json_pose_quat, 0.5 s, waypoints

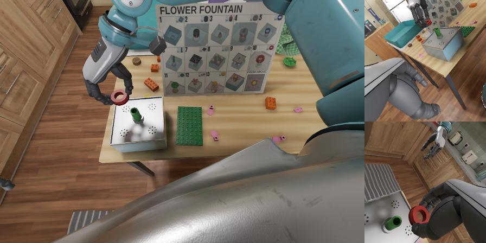R 425 30 191, 0 0 -100, -8 100 0, 34, tips 15 22 124, 24 71 125, 6 70 125. L 290 324 162, -14 -13 -98, -76 65 2, 28, tips 15 -17 124, 15 -77 126, 7 -43 74. Base. Camera 146 -26 490, 42 -19 -89, -41 -91 0
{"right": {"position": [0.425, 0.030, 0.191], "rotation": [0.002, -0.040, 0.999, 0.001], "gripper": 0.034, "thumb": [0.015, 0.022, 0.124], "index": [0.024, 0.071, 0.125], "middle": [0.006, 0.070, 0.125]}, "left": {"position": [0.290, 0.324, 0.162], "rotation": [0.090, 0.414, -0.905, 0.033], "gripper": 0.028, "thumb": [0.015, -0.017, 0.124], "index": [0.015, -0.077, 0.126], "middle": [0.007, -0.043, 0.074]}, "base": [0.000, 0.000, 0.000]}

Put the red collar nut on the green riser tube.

{"right": {"position": [0.409, 0.031, 0.165], "rotation": [0.001, -0.072, 0.997, 0.002], "gripper": 0.019, "thumb": [0.016, 0.039, 0.120], "index": [0.022, 0.062, 0.123], "middle": [0.006, 0.063, 0.123]}, "left": {"position": [0.291, 0.324, 0.162], "thumb": [0.014, -0.016, 0.124], "middle": [0.007, -0.043, 0.075]}}
